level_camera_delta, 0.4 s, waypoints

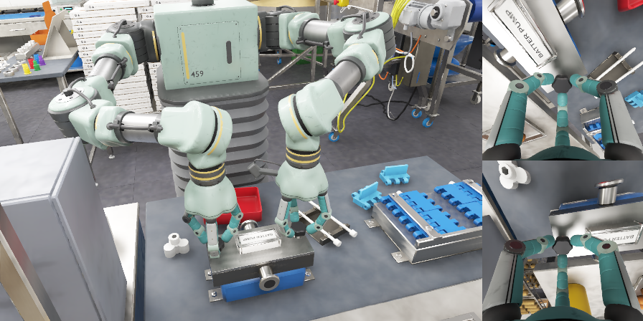R -69 470 476, 0 100 0, 90 0 -44, 30, tips 0 -23 145, 20 11 145, -21 11 146. L 95 468 514, 0 100 0, -20 0 98, 31, tips 0 22 147, 21 -12 147, -20 -12 148. Base. Camera 590, -2 52 85, 100 4 0

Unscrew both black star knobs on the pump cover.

R500499501500443500482t500510496i485491493m517492492 L500501500500443500482t500487494i484509492m517511491 B500500500
